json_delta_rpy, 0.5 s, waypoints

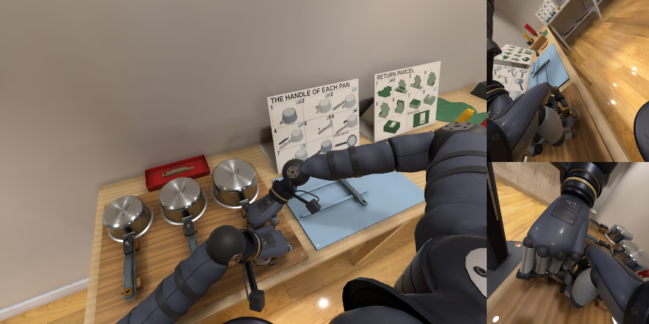R 336 -178 822, -23 8 -97, 2 100 7, 0, tips 19 37 102, 19 57 106, 7 43 71, -10 41 63, -21 39 57. L 274 -179 826, 6 -7 -100, 2 100 -7, 11, tips 17 -29 106, 18 -66 108, 7 -43 75, -10 -40 66, -21 -39 59. Base. Head -23 46. Camera 122 -31 1402, 64 -27 -72, -39 -92 0

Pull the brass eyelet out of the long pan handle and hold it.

{"right": {"position": {"x": -2.0, "y": -1.2, "z": -10.6}, "rotation": {"roll": -0.4, "pitch": 0.2, "yaw": 0.2}, "thumb": {"thumb_x": -1.2, "thumb_y": 1.7, "thumb_z": 2.3}, "index": {"index_x": -0.2, "index_y": -3.6, "index_z": 0.2}, "middle": {"middle_x": -0.1, "middle_y": 0.0, "middle_z": -0.1}, "ring": {"ring_x": -0.1, "ring_y": 0.1, "ring_z": -0.1}, "little": {"little_x": 0.3, "little_y": 0.0, "little_z": -0.1}}, "left": {"position": {"x": 1.0, "y": -0.7, "z": -3.7}, "rotation": {"roll": 0.0, "pitch": 0.1, "yaw": 0.0}, "grip": 0.03, "thumb": {"thumb_x": 0.0, "thumb_y": -2.8, "thumb_z": 0.1}, "index": {"index_x": 0.1, "index_y": 7.1, "index_z": 0.1}, "middle": {"middle_x": 0.0, "middle_y": -0.1, "middle_z": 0.1}, "ring": {"ring_x": -0.1, "ring_y": -0.1, "ring_z": -0.1}, "little": {"little_x": 0.1, "little_y": 0.1, "little_z": 0.2}}, "head": {"pan": -0.1, "tilt": 0.0}}
